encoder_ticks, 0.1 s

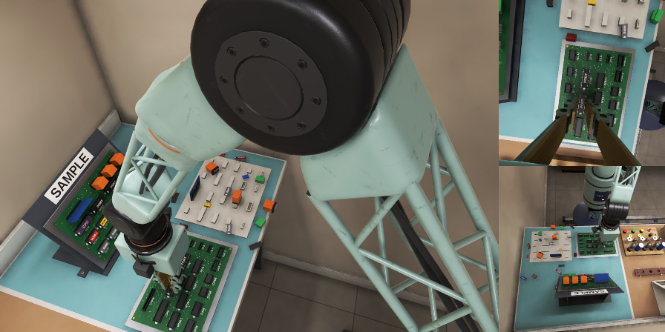R joints 9 34 118 0 29 80, 685 -101 41, 0 0 -100, -100 -1 0, 19. Torso joints 27. Camera 388 162 907, 20 -60 -77, -95 -31 -1
2149,2432,3385,2053,2376,2961,19,27

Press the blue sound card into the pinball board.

2150,2427,3384,2053,2382,2960,19,28
